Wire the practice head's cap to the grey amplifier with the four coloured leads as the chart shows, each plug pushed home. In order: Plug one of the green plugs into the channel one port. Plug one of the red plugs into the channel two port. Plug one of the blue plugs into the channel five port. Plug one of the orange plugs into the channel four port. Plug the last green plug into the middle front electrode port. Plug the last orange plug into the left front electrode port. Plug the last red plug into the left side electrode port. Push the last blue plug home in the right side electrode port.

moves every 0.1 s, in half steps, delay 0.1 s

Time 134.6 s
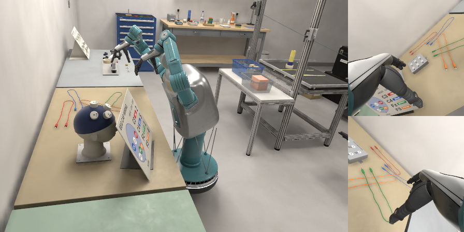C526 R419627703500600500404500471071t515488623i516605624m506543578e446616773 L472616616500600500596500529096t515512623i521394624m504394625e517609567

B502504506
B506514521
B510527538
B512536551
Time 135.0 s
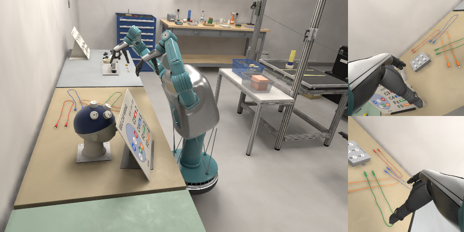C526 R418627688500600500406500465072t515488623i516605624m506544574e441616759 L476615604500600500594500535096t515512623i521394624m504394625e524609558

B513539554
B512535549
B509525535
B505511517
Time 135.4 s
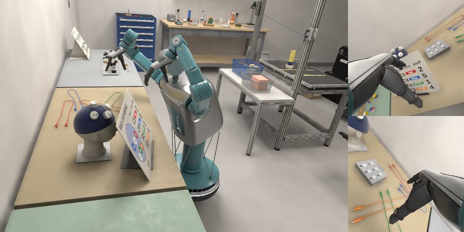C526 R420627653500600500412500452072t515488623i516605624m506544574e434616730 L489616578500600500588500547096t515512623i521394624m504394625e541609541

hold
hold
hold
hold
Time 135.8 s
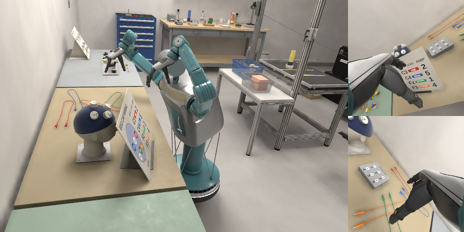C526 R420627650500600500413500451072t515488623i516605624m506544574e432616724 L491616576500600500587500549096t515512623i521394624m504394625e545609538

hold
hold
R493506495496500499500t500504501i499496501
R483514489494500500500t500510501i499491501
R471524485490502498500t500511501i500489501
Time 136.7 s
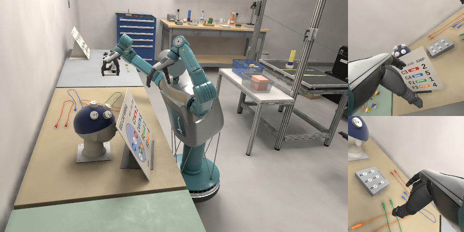C526 R411634645502599487412495453044t515505623i515585620m506544574e429625727 L491616576500600500587500549096t515512623i521394624m504394625e545609538

R462542482481506495500t500509486i501490491
R462544486479508494500t501510491i502490497
R466546488479508494500t500507498i500500499
R469546491479510494500t500506498i500497498m500500499e499534525
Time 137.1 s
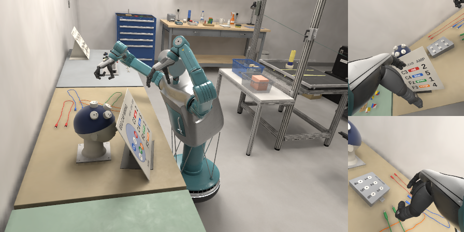C526 R404642641504596474410493457027t516516607i516573608m506544574e427631730 L491616576500600500587500549096t515512623i521394624m504394625e545609538

R473546492479510494500t500500499i500498500m501500500e505528527
R478546496481512493500t501502500m500500501e505530527
R480548501481514493500t501502500m500500501
R485548505481514493500
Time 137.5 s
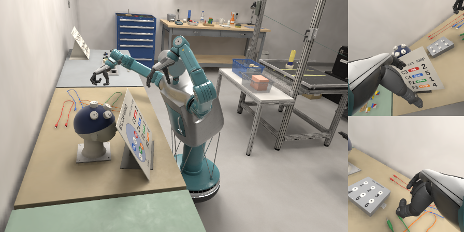C526 R398653639506590458406491467020t517521606i517570607m506544574e427640736 L491615576500600500587500549096t515512623i521394624m504394625e545609538

R489548507482516491500
R493546508484516492500t500505499i501494498m500500498
R496544511483516494500t500501500i500499500m500500499
R499544515485518494500t500502499i500497499
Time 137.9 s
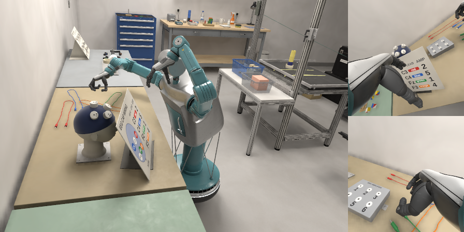C526 R396663640505584446402493479015t517525606i517567607m506544574e430647742 L491616576500600500587500549096t515512623i521394624m504394625e545609537

R500544517486520493500t500499501i499503501m500500501
R504544518488520493500i500502501
R506544519489518494500
R509544521489518494500
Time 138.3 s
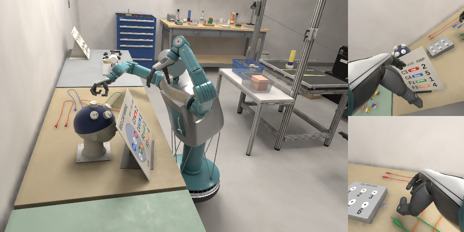C526 R396671643501578437400495493015t517525606i517568607m506543574e432650746 L491616576500600500587500549096t515512623i521394624m504394625e545609537

R509546522489518494500
R509548521491516497500
R511550517492514497500
R507540509
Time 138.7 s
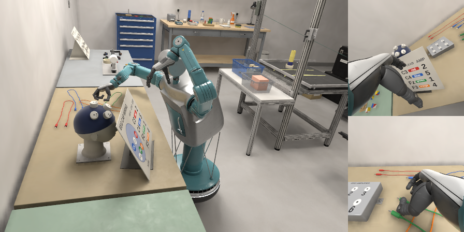C526 R398682647494572431400499507016t517525607i517569608m506544574e436655751 L491616576500600500587500549096t515512623i521394624m504394625e545609538

R503524503
R500510500
R500504500
hold
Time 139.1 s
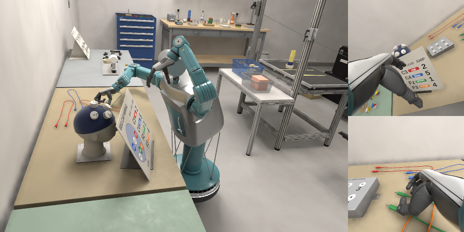C526 R398687648493572431400500509016t517525607i517569608m506544574e436656752 L491616576500600500587500549096t515512623i521394624m504394625e545609538

hold
hold
R481504487500502500500
R463512474500504500500e475498469
R464530472500506500500
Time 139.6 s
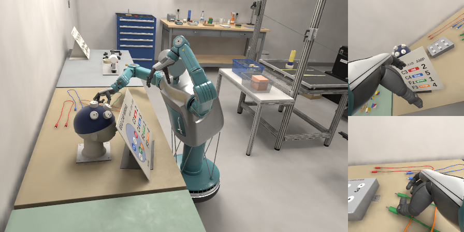C526 R396688646493572431401500510016t517525607i517569608m506544574e435657750 L491615576500600500587500549096t515512623i521394624m504394625e545609538

R473544480500506500500
R486542491
R494532498
R500520500
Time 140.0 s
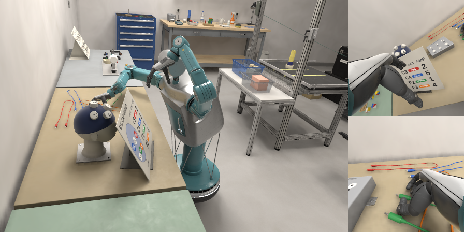C526 R391697643491572431401500513016t517525607i517569608m506544574e431659745 L491616576500600500587500549096t515512623i521394624m504394625e545609538

R500512500
R500506500
hold
hold
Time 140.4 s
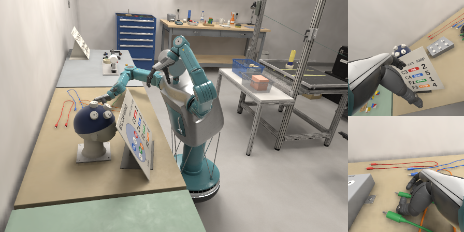C526 R391698643491572431401500513016t518525606i517569608m506544574e431660745 L491616576500600500587500549096t515512623i521394624m504394625e545609538

Rt499499500i499500500
hold
hold
hold
hold
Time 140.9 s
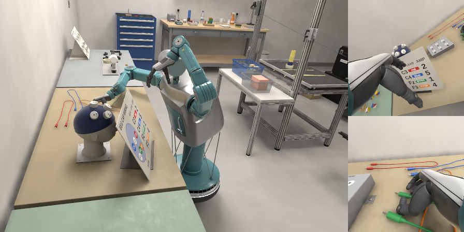C526 R390698643491572431401500513016t517525606i517569607m506544574e431660745 L491616576500600500587500549096t515512623i521394624m504394625e545609538

Rt500504500i500495500
hold
Rt500504500
Rt500503500i501495500
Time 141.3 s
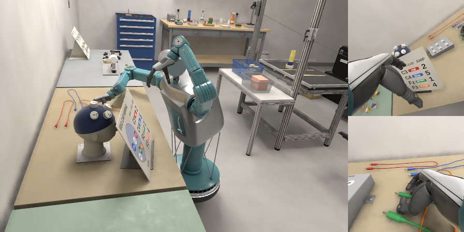C526 R390698643491572431401500513012t518527606i518565607m506544574e431660745 L491616576500600500587500549096t515512623i521394624m504394625e545609538

hold
Rt500502500i501496500
Rt499503500i500496500
Ri500496500
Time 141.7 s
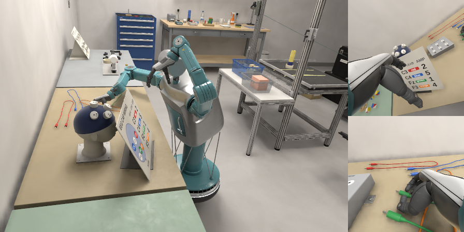C526 R391698643491572431401500513007t518530606i519561607m506544574e431660745 L491616576500600500587500549096t515512623i521394624m504394625e545609538

Rt499504500i500496500
Rt499498500i500496501
Rt499499500i500500501
Rt500503499i501498499m500500499
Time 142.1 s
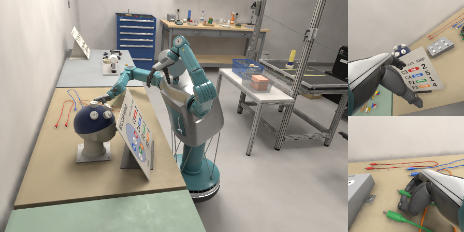C526 R390698643491572431401500513004t518531606i519557608m506544574e431660745 L491616576500600500587500549096t515512623i521394624m504394625e545609538

Rt500508497i501496497m500500497
Rt500510496i501493496
R500502500i501493496m500500497
R500500500t500509496i501491496m500500497
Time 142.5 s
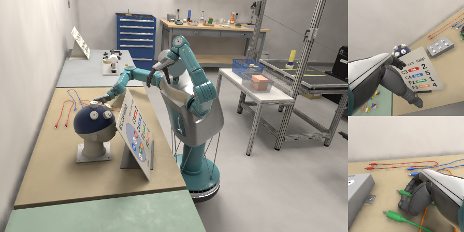C526 R391698643491572431401500513002t518533606i519557607m506544572e431660745 L491616576500600500587500549096t515512623i521394624m504394625e545609538

R499496502m500500497
R499488502i502491495m500500497
R500480500t501506497i502493495m500500497
R500474500t501503499i501495497m500500497
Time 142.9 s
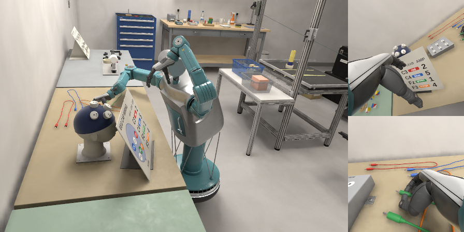C526 R390695643491572431401500513001t518535605i519556608m506544568e431659745 L491616576500600500587500549096t515512623i521394624m504394625e545609538

R500468500t500502499i500496497m500500497
R500462500m500500497
R501466498m500500497
R500476500
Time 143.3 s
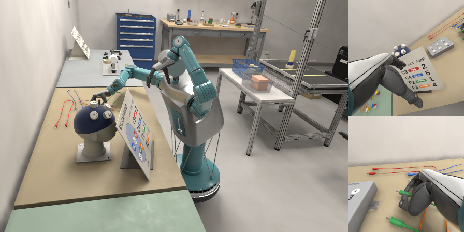C526 R391689643491572431401500513001t518535606i518557608m506544565e431657745 L491616576500600500587500549096t515512623i521394624m504394625e545609538

R500486500
R500494500
hold
hold
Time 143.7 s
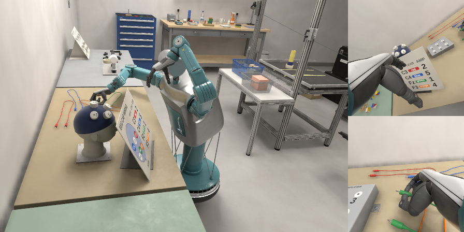C526 R391686643491572431401500513001t518535606i518557608m506544563e431656745 L491616576500600500587500549096t515512623i521394624m504394625e545609538

E507494
R500500500 E523480
E538467
Rt501502500i501495497 E538466
hold
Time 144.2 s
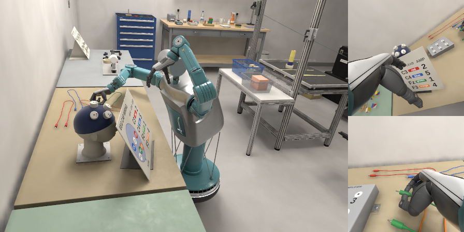C526 R391686643491572431401500513001t518535606i518557608m506544563e431656745 L491616576500600500587500549096t515512623i521394624m504394625e545609538

hold
hold
hold
hold
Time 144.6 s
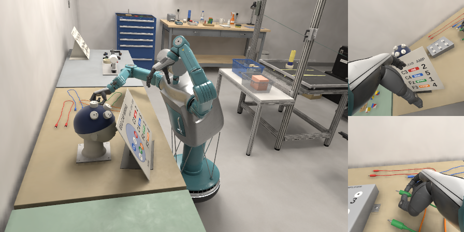C526 R391686643491572431401500513001t518534606i519557608m506544563e431656745 L491616576500600500587500549096t515512623i521394624m504394625e545609538

hold
hold
R500492500501500498500
R500484500502500497500e498486496
R499474490504492500500e495480493
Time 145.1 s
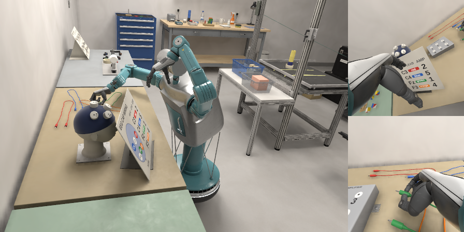C526 R391685643492572432401501513001t518534606i519557608m506544563e431655745 L491616576500600500587500549096t515512623i521394624m504394625e545609538

R498466480507484504500
R496462475508478507500
R496462470507474508500
R496466470506472510500
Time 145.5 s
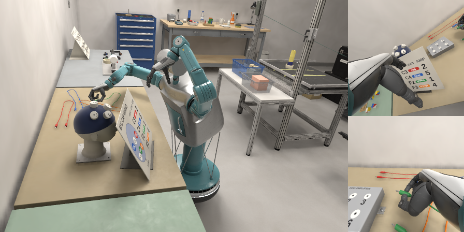C526 R390677638499576435400497498001t518534606i519557608m506544563e429652741 L491616576500600500587500549096t515512623i521394624m504394625e545609538

R497468468506472513500
R497472468506472513500
R498474467506472513500
R499476469505472515500
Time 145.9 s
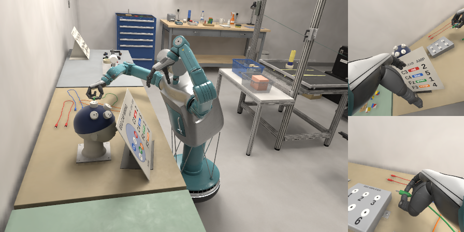C526 R390671631505579439404488476001t518534606i519557608m506544563e426649737 L491616576500600500587500549096t515512623i521394624m504394625e545609538

R499476469504470514500
R499478469503470515500
R502480469503472518500
R502482469503472518500e493488480
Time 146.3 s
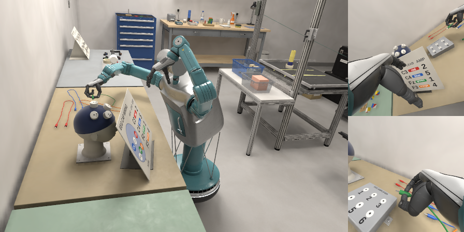C526 R390667625508582443412480458001t518534606i519557608m506544563e425648734 L491616576500600500587500549096t515512623i521394624m504394625e545609538

R503482470502472517500
R502482471501472519500
R502488471502472520500
R505488471502472522500
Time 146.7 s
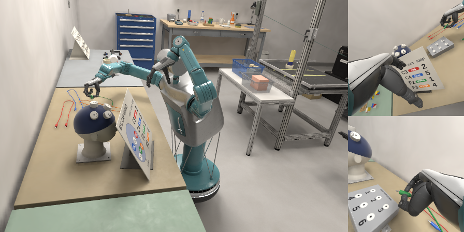C526 R390663618508585447428468438001t518534606i519557608m506544563e423646728 L491616576500600500587500549096t515512623i521394624m504394625e545609538

R504488472500472521500
R504488472500474521500
R506490473501474523500
R508492474501474523500
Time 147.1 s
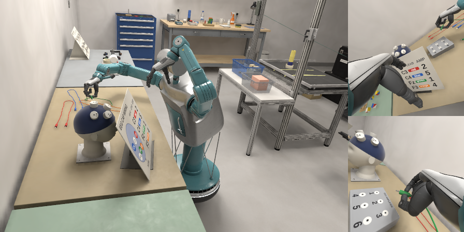C526 R391661612505586449448459425001t518534606i519557608m506544563e421647723 L491616576500600500587500549096t515512623i521394624m504394625e545609538

R505494475501474523500
R506494473501474523500
R508496474501474523500
R508496477500474525500m500501500
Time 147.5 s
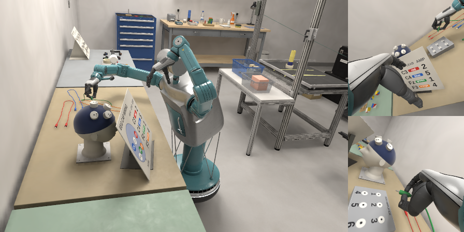C526 R392660607500587450469453418001t518534606i519557608m506544563e420648718 L491616576500600500587500549096t515512623i521394624m504394625e545609538

R508498477500476525500e495504476
R507500476500476525500e497502477
R508498477501476526500e496506475
R508500477501476526500e495510472
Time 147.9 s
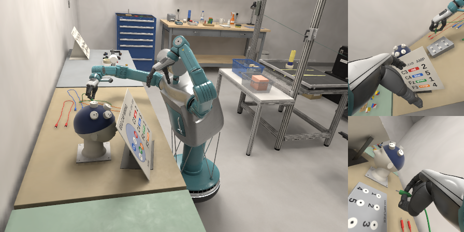C526 R394659602493586450494449414002t518534607i519556608m506545563e418649713 L491615576500600500587500549096t515512623i521394624m504394625e545609538

R508502477501478526500
R507504479500478528500
R509502480500478528500
R509504480501478526500
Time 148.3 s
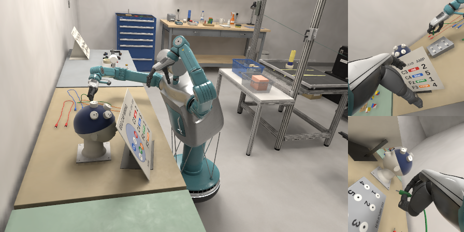C526 R395660597484584449522452415002t518534607i519556608m506545563e417652706 L491615576500600500587500549096t515512623i521394624m504394625e545609538

R509504480501478526500
R509508480503478527500
R509508480502480529500
R509508480502480529500
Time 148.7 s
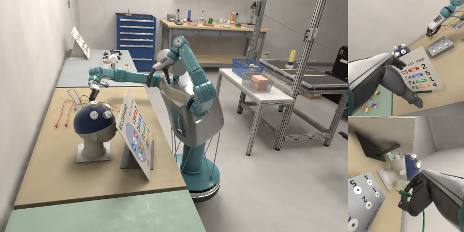C526 R397661592475581447544461419002t518534607i519556608m506545563e417653700 L491616576500600500587500549096t515512623i521394624m504394625e545609538

R510508483503480527500
R510510483505480528500
R508514482504480530500
R508516482505482528500
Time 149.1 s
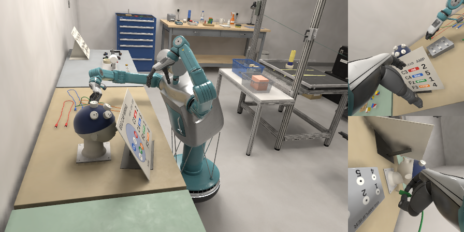C526 R398663588466576444563474427002t518534607i519556608m506545563e417654695 L491616576500600500587500549096t515512623i521394624m504394625e545609538

R510518483505482528500e503494483
R510520483505482528500
R509522484505484528500
R508528486506484526500
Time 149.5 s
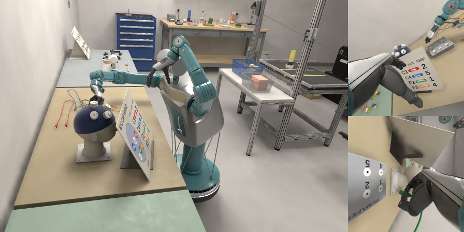C526 R400667585458570442576492435002t518534607i519556608m506545563e418653692 L491616576500600500587500549096t515512623i521394624m504394625e545609538

R508530486507486525500
R505528491504492516500
R502524497
R500514500
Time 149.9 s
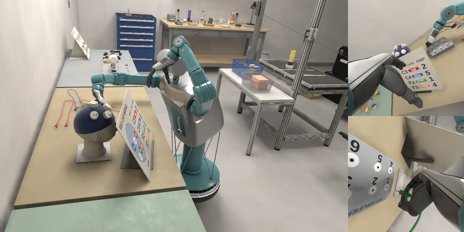C526 R401672583454567442580503440002t518534607i519556608m506545563e418655690 L491616576500600500587500549096t515512623i521394624m504394625e545609538

hold
hold
hold
hold
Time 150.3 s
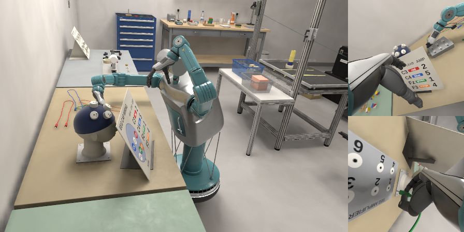C526 R401674583454567442580503440002t518534607i519556608m506545563e418656690 L491616576500600500587500549096t515512623i521394624m504394625e545609538

hold
hold
R502512501500500504500
R503522502501500507500
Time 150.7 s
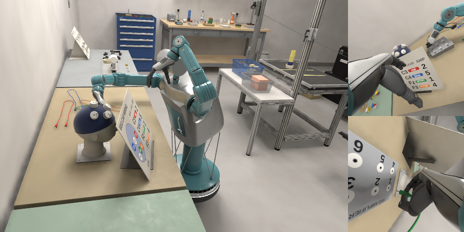C526 R401674583454567442580503440002t518534607i519556608m506545563e418656690 L491616576500600500587500549096t515512623i521394624m504394625e545609538

R503526502501500507500
R502524501
R502520501
R500514500
